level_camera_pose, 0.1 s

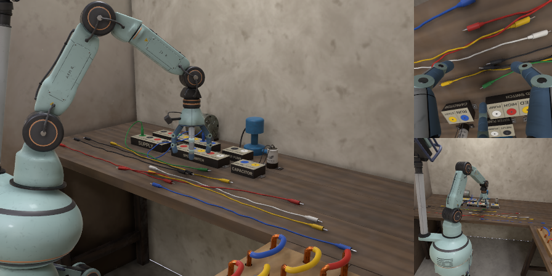R -56 475 1561, -2 100 -9, -3 9 100, 114, tips 0 -67 147, 55 32 147, -57 33 147. Base. Camera 560, 0 26 96, 100 1 0
R486619640498600491497509600114t500500500i500500500m500500500 B500500500

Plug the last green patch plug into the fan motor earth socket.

R493619647505600494523505597098t500505500i490494500m509495500
